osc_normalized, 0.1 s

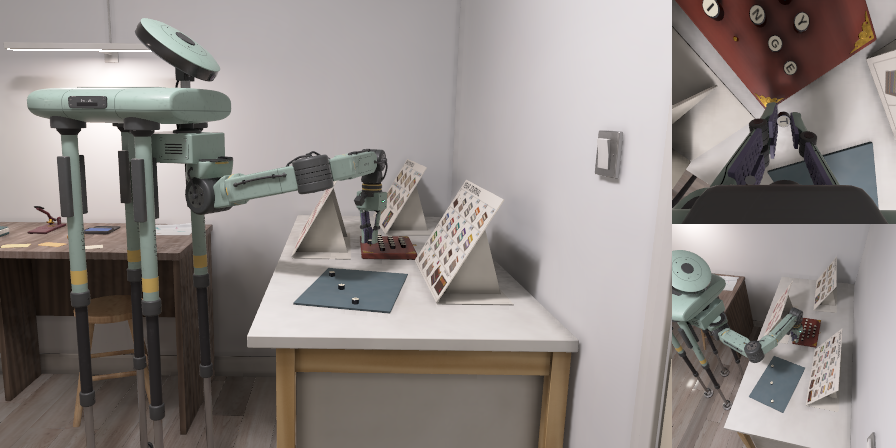R 648 258 76, 0 -1 -100, 94 -35 0, 16. Base. Camera 1022 -1515 462, -26 95 -19, 96 27 1

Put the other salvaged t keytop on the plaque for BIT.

[-0.032, 0.158, -0.016, -0.001, 0.004, 0.217, 0.85, 0.000, 0.000, 0.000]
